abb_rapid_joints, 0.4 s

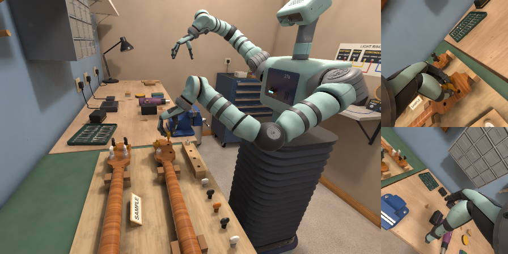R joints 149 93 -123 112 -103 77 -159, 465 -314 358, 0 0 -100, 100 0 0, 81, tips 13 -10 103, 18 89 104, 3 90 105. L joints 61 17 -32 83 56 -111 81, 599 52 109, 0 0 -100, -100 -1 0, 13, tips 12 -25 104, 21 -50 105, 5 -51 106. Torso joints 279. Base. Camera 697 663 423, -26 -87 -42, -96 27 6
T_ROB_R: MoveAbsJ [149.3,93.3,-123.1,111.6,-103.2,77.1,-159.3], vmax, fine, tool0;
T_ROB_R: g_MoveTo 80.6;
T_ROB_R: Set_thumb [12.6,-10.3,103.3];
T_ROB_R: Set_index [17.8,89.0,104.3];
T_ROB_R: Set_middle [3.4,89.6,105.3];
T_ROB_L: MoveAbsJ [61.2,17.5,-32.4,83.0,56.3,-111.3,81.5], vmax, fine, tool0;
T_ROB_L: g_MoveTo 13.2;
T_ROB_L: Set_thumb [12.3,-25.0,104.1];
T_ROB_L: Set_index [20.6,-50.2,105.1];
T_ROB_L: Set_middle [5.2,-51.4,105.9];
Set_torso [279.4];
Set_base [0.0,0.0,0.0];

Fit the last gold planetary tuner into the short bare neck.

T_ROB_L: MoveAbsJ [61.0,17.5,-32.7,82.7,55.9,-110.5,81.2], vmax, fine, tool0;
T_ROB_L: g_MoveTo 0.3;
T_ROB_L: Set_thumb [13.2,-32.0,102.1];
T_ROB_L: Set_index [19.6,-47.0,103.9];
T_ROB_L: Set_middle [5.0,-46.4,103.9];
Set_base [0.0,0.1,0.0];
